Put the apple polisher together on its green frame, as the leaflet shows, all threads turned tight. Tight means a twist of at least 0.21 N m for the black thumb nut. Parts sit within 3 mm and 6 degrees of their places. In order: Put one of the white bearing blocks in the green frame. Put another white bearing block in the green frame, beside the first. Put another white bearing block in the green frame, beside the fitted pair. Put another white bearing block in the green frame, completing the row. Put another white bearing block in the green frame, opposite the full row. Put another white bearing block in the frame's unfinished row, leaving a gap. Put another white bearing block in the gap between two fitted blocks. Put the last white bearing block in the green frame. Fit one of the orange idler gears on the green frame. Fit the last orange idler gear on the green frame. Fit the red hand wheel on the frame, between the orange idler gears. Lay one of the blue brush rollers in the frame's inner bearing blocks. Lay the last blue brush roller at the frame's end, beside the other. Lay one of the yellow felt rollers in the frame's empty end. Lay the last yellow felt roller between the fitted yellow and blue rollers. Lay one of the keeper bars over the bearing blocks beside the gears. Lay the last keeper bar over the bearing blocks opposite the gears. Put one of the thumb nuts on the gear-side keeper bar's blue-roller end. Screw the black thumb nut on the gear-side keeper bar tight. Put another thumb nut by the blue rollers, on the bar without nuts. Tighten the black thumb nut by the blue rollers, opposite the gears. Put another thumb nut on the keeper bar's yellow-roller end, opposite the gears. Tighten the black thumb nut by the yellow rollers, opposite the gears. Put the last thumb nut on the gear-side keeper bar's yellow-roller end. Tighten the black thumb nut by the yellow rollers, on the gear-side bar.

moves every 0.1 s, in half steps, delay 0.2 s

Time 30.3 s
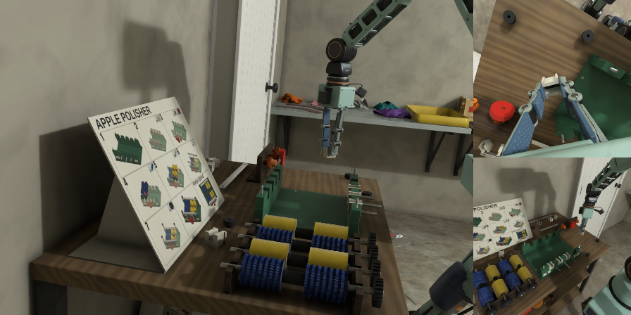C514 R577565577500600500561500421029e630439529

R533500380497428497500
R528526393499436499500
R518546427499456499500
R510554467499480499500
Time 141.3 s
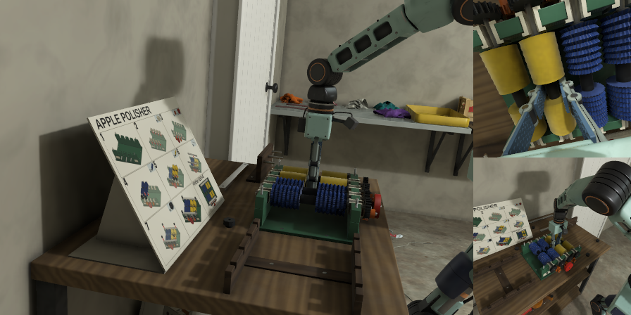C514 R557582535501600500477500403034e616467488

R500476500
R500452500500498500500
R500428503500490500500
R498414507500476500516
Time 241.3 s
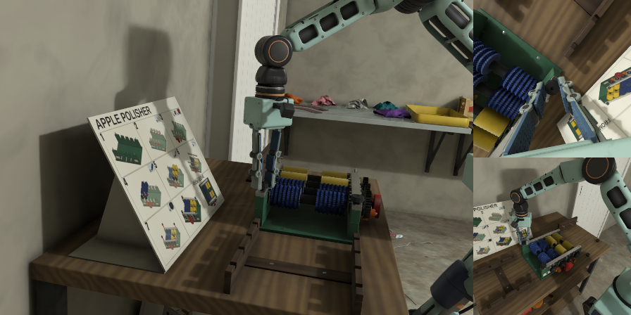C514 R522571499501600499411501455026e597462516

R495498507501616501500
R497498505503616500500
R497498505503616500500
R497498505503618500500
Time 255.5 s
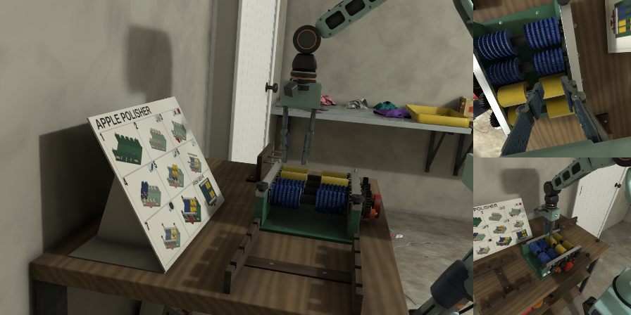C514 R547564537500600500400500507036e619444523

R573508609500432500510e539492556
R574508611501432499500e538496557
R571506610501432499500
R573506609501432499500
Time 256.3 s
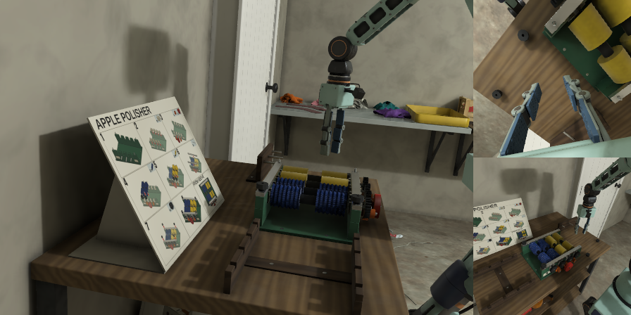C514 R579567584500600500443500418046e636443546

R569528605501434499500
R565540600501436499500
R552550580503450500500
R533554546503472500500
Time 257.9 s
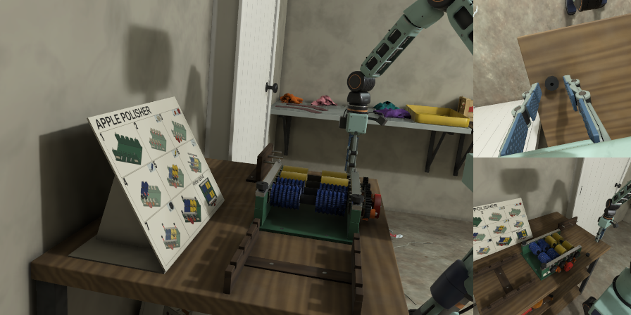C514 R601593617500600500483500402046e638458571

hold
hold
hold
hold
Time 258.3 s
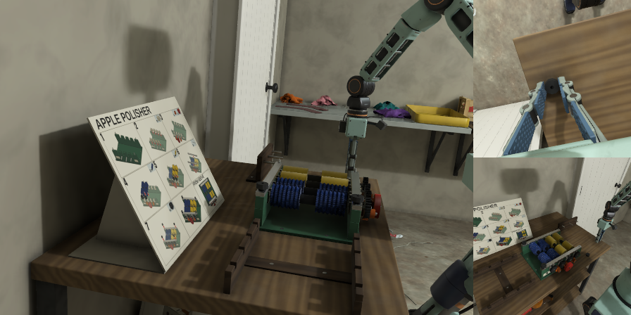C514 R601594617500600500482500402026e638458571

R500500500500500500490
hold
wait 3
R500476500
R496452498500494500500
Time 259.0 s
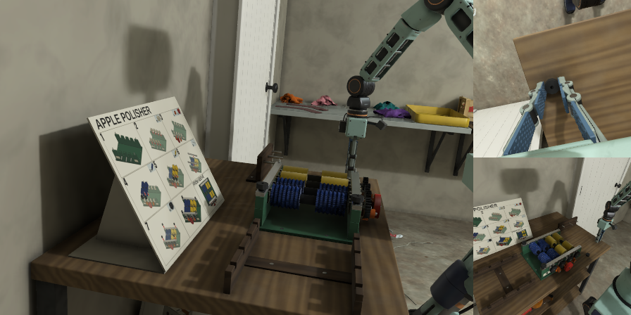C514 R601594617500600500482500402026e638458571

R477442483500468500500
R455446465499438499500
R443454454499420499500
R438460451500412500500
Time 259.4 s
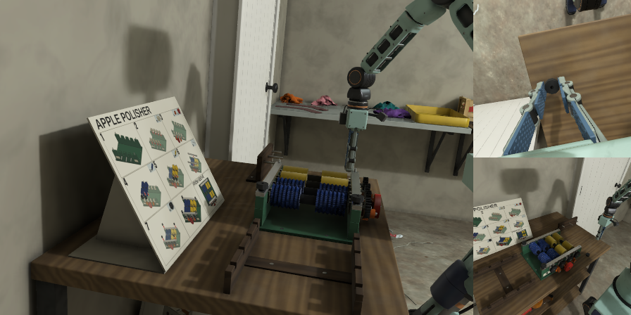C514 R598584614500600500498500400026e640453566

R436466450500408500500e503494495
R435468448499408501500
R436472452499410501500
R435470451500408500500
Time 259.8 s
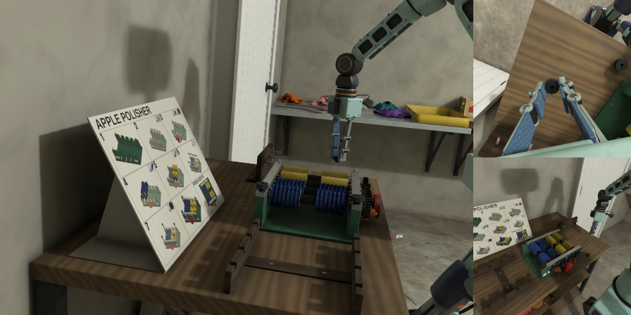C514 R584575604501600501561500421026e640451564

R436470450500410500500
R436472450500410500500
R436472450499408501500
R436474450499408501500
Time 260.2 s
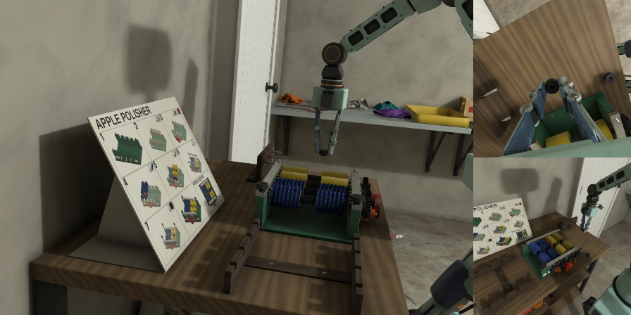C514 R570569593500600501597500477026e637452563

R436474450500408500500
R434476449500408500500
R435480451500408500500
R438486451499410501500
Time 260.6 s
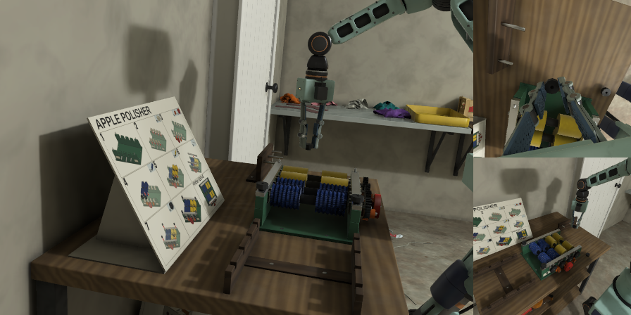C514 R556563582501600500589499545026e632456565

R436494450499408501500
R439506453500414500500
R455526465500436500500
R473538479500462503500e477534513
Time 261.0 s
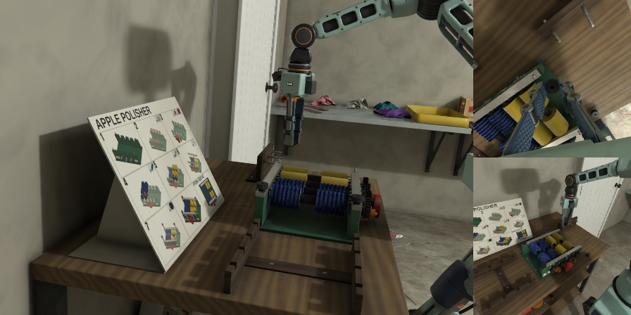C514 R542560571501600500540500592026e623463567

R488526492500482503500
hold
hold
hold
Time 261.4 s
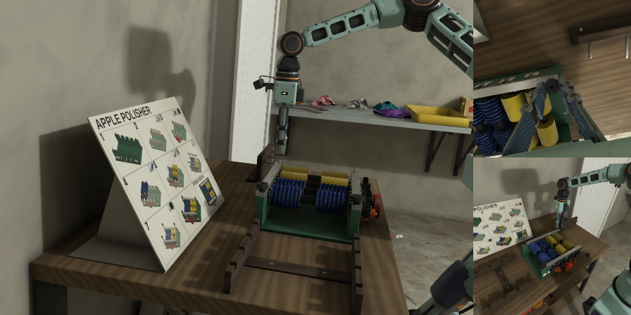C514 R537566567500600500515500599026e620468568

R503506500
R503512500
R501518499
R500520500
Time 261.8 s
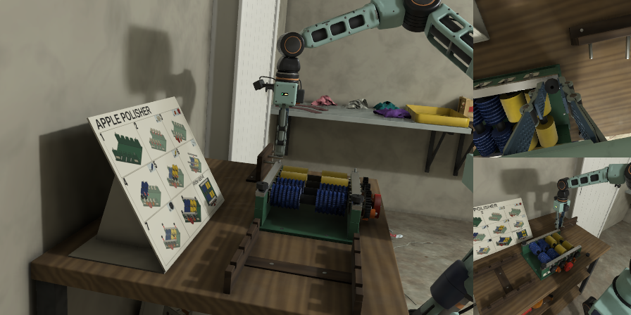C514 R537567567500600500515500599026e620468568

hold
R500504500
hold
hold
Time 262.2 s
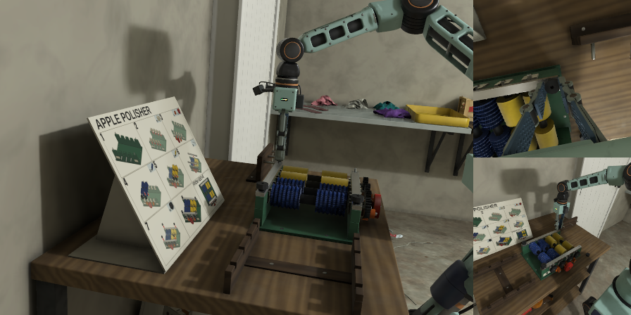C514 R537570567500600500515500599026e619469569

R500502500
R500506500500508500500
R500506500500548500500
R497502500499592501500
R499502501499614501500
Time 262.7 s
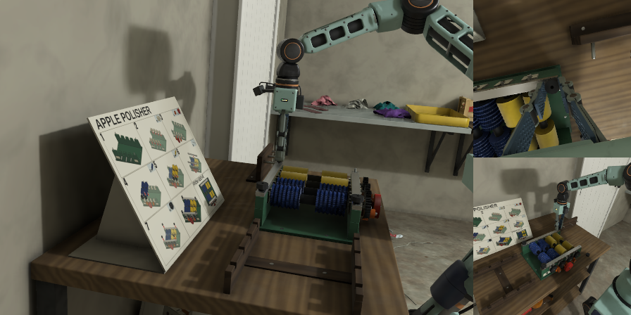C514 R537570567500600500522500598026e619468568

R497502500500618500500
R499502501500618500500
R499502501500618500500
R499502501500616500500e490486474
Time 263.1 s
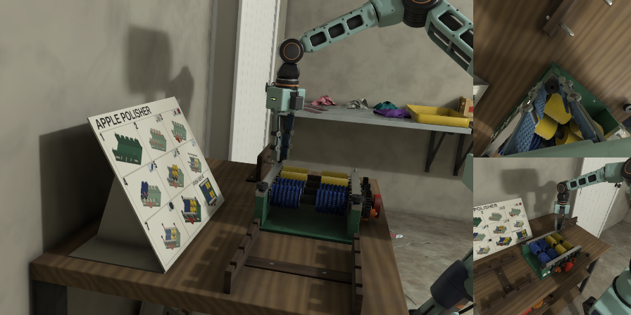C514 R537571567500600500587500549026e617464561

R499502501500616500500
R499502501500618500500
R497502503500618500500
R497502503500618500500
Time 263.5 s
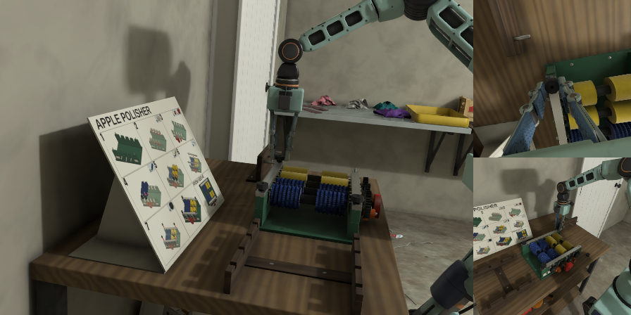C514 R537571567500600500593500464026e614461555

R497502503500618500500
R497502503500618500500
R498502504500618500500
R500500503500616500500
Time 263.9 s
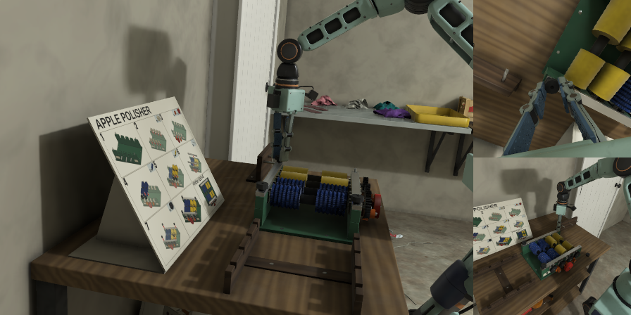C514 R537571567500600500531500405026e611458548

R500500503500616500500
R500500503500616500500e490498477
R500500503500616500500
R500500503500616500500
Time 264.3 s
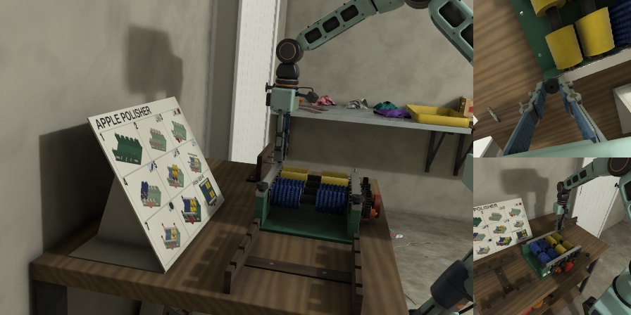C514 R537571567500600500447500415026e609457541

R499500501500618500500
R499500501500618500500
R499500501500616500500
R499500501500616500500
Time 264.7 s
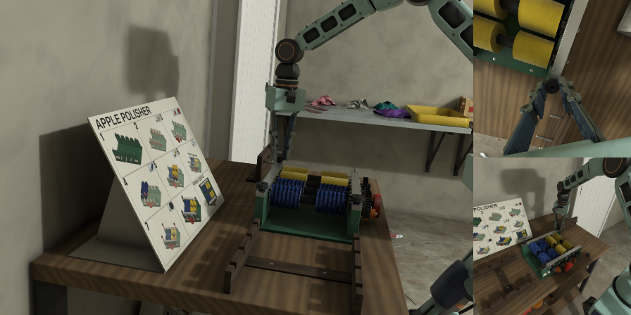C514 R538571567501600500401500487026e606457535

R499500501500616500500
R499500501500618500500
R499500501500618500500
R499500501500616500500
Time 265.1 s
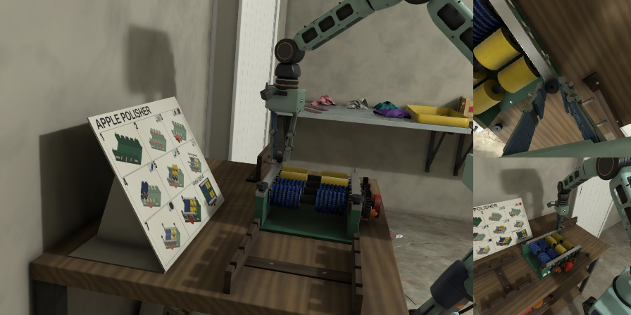C514 R538571567500600499427501568026e603458528

R499500501500616500500
R497500503500616500500e487506474
R496500501500610500510
R496500501500570500500
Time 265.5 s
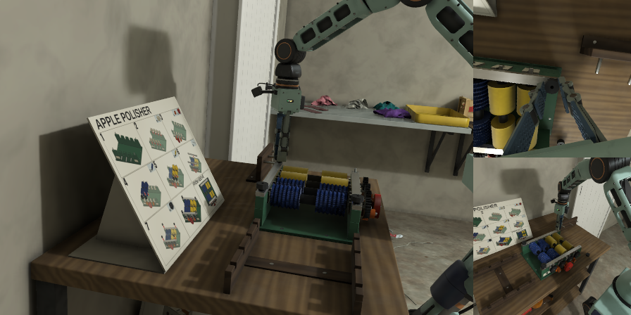C514 R538571567500600499505501600026e600459522

R500500500500526500500
hold
R501500499500492500500
R500502500500452500500
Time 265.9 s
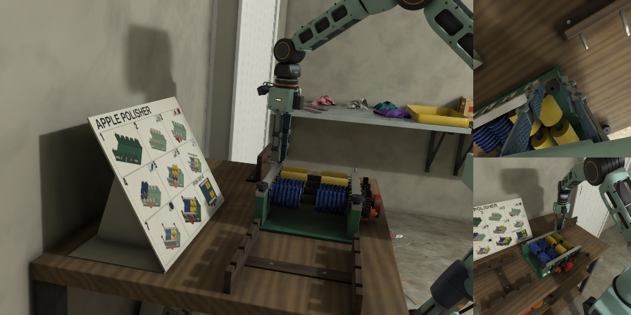C514 R537571567500600500546500589036e599460519

R499500501500408500500
R500500503500390500500
R500500500501386499500
R501500499501386499500
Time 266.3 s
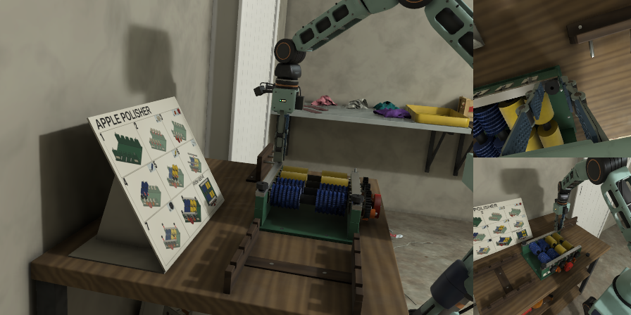C514 R537571567500600500502500600036e601459524

R500500500500386500500
R501500501500386500500
R500500500500386500500
R499500499500386500500
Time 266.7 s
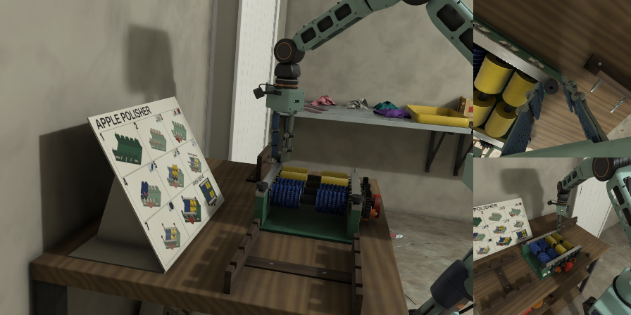C514 R537571567500600500426500567036e604458530

R500500500500388500500e516500536
R501500501500388500500
R501500501500386500500
R500500500500386500500
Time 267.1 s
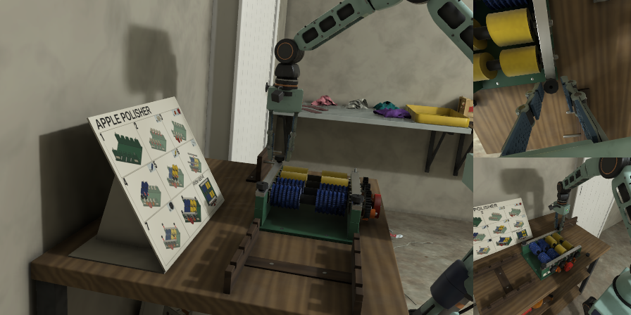C514 R537571567500600500401500488036e607457537

R501502499501388499500
R501502499501388499500
R499500499500388500500
R500500500499386499500
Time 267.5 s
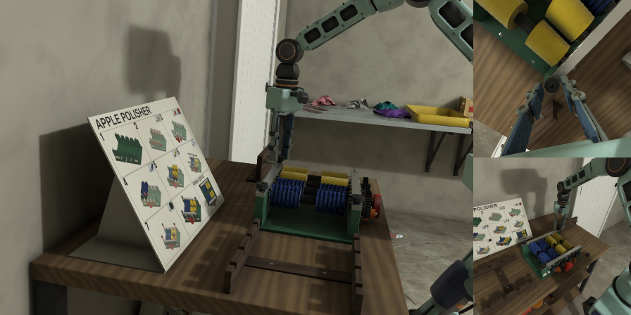C514 R537571567500600501444501417036e609457542

R500500500500386500500
R500500500500386500500
R500500500500386500500
R500500500500388500500
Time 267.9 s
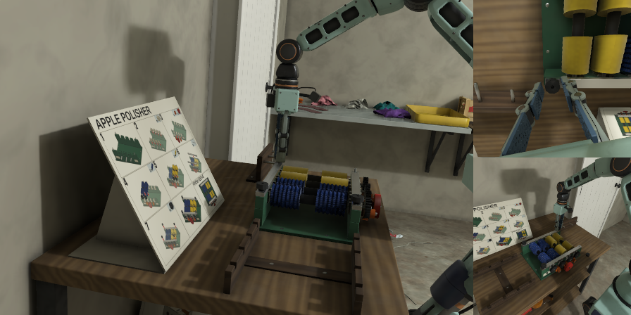C514 R537571567500600500526500403036e612459549

R500502500500386500500e513512536
R500502500500386500500
R500500500500386500500
R501500499500386500500
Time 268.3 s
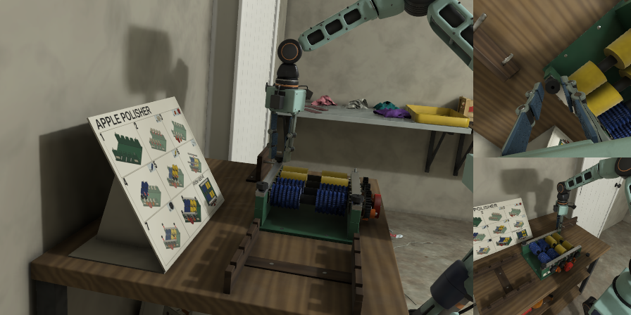C514 R537571567500600500590500455036e615461556

R500500500500388500500
R500502500500386500500
R500500500500388500500
R501500499500386500500
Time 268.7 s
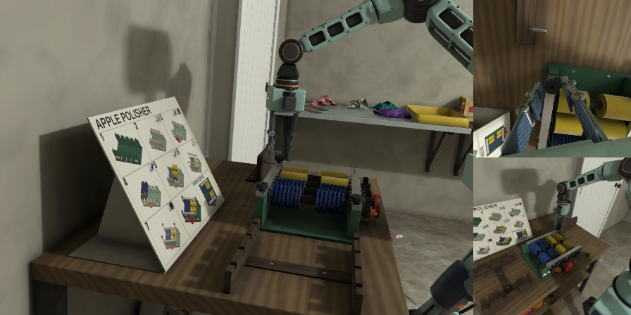C514 R537571567500600500592500538036e617464562

R500500500500394500482e511524533
R500502500500432500500
hold
hold
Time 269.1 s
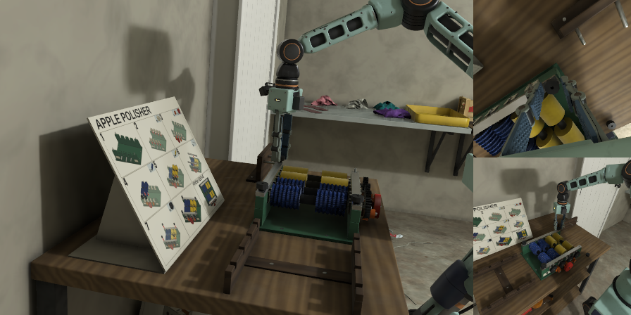C514 R537571567500600500538500593031e619469568

hold
hold
R500500500500548500500
R500500500500594500500
